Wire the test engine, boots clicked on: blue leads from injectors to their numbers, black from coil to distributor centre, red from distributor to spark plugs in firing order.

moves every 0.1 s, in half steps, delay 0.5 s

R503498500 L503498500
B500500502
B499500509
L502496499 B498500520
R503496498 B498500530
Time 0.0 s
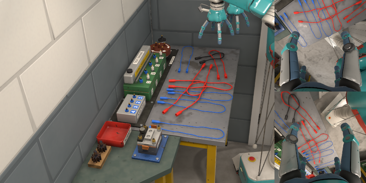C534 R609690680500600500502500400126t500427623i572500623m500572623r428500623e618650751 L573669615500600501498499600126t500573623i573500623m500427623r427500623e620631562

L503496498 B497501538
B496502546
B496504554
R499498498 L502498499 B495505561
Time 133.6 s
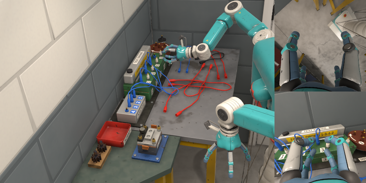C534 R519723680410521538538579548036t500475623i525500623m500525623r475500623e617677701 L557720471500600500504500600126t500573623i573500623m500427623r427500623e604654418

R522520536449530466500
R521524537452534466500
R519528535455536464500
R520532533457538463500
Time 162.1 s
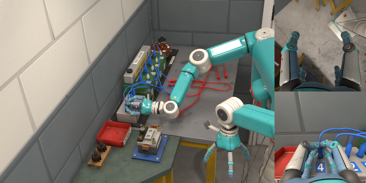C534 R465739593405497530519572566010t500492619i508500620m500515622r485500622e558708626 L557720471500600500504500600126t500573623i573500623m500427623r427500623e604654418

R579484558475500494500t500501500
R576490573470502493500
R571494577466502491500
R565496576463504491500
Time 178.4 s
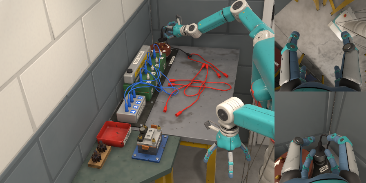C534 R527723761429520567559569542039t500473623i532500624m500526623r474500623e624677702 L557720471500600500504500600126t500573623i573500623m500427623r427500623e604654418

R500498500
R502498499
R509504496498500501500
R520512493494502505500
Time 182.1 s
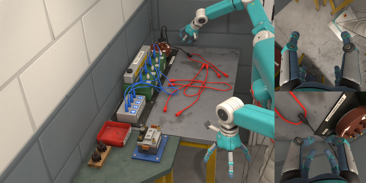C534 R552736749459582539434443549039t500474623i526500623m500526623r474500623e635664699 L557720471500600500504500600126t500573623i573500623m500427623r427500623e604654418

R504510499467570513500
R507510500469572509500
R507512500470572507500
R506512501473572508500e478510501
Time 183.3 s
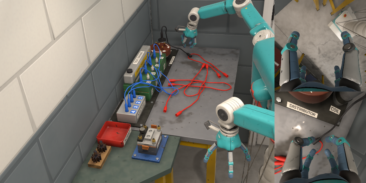C534 R556744747482597519574501567039t500474623i526500623m500526623r474500623e625673701 L557720471500600500504499600126t500573623i573500623m500427623r427500623e604654418

R500512500494528499500
R500504500497512500500
R501500502500504500500
hold
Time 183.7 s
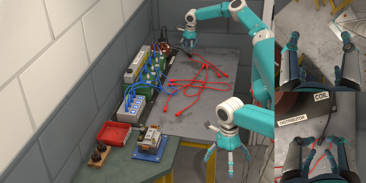C534 R556749747489599511598509518039t500474623i526500623m500526623r474500623e619677701 L557720471500600500504500600126t500573623i573500623m500427623r427500623e604654418

hold
R504510502501496502500
R505524506502494503500
R502532506502496503500
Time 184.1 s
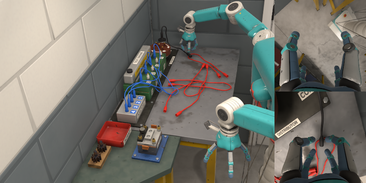C534 R556752747493599508600508494039t500474623i526500623m500526623r474500623e616680701 L557720471500600500504500600126t500573623i573500623m500427623r427500623e604654418

R499530506504498502500
R500522503
R500512503
hold
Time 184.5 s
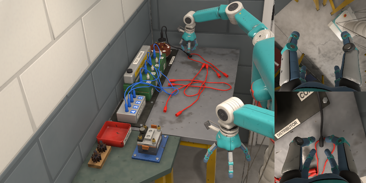C534 R557753748492599509600508495039t500474623i526500623m500526623r474500623e616681701 L557720471500600500504500600126t500573623i573500623m500427623r427500623e604654418

hold
R502498499
hold
Rt500504500i495500500m500495500r504500500
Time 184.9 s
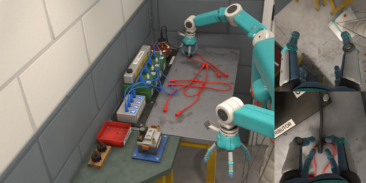C534 R556760749491599511599510497039t500474623i526500623m500526623r474500623e616683701 L557720471500600500504500600126t500573623i573500623m500427623r427500623e604654418

R502498499502500503500t500505500i494500500r505500500
R502500499504500505500t500505500i494500500m500495500r505500500
Rt500505500i494500500m500494500r505500500
Rt500505500i494500500m500495500r505500500
Rt500505500i494500500m500494500r505500500
R502496499t500505500i494500500m500499500r501500500
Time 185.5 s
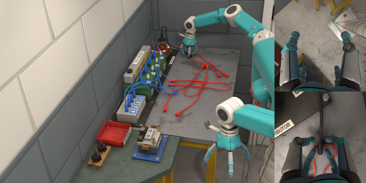C534 R556761749491599511599510497038t500474623i526500623m500526623r474500623e615684701 L557720471500600500504500600126t500573623i573500623m500427623r427500623e604654418

Rt500505500i494500499
Rt500505500i494500499
Rt500504498i493500497m500491497r508500497
Rt500511493i482500489m500479489r521500489
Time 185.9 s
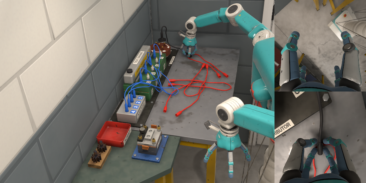C534 R557761749489599512599512497025t500481623i519500624m500519624r480500623e617683701 L557720471500600500504500600126t500573623i573500623m500427623r427500623e604654418

Rt500520487i471500479m500469480r531500481
Rt500522485i469500476m500467477r533500478
Rt500521487i470500478
Rm500469479r531500479
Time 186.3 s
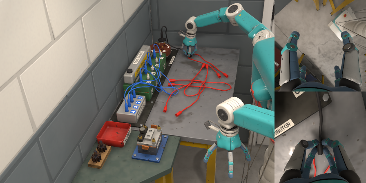C534 R557761749489599512599512497020t500486624i514500624m500519624r480500624e617683701 L557720471500600500504500600126t500573623i573500623m500427623r427500623e604654418

hold
hold
R500484500501500502500
R498466501500498503500
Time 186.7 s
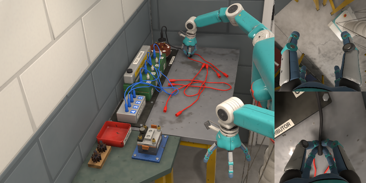C534 R557761749489599512599512497014t500488622i511500622m500516623r484500623e617683701 L557720471500600500504500600126t500573623i573500623m500427623r427500623e604654418

R492446499498490511500
R483432498497482520500
R472428496497476530500
R464430495498470537500
R459438496500466540500
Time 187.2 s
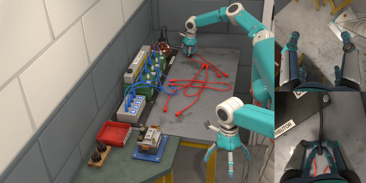C534 R556759749488598513599512497014t500488622i511500622m500516623r484500623e617682701 L557720471500600500504500600126t500573623i573500623m500427623r427500623e604654418

R458444494503464543500
R456448495506466548500
R456452495509468548500
R466464495509474538500
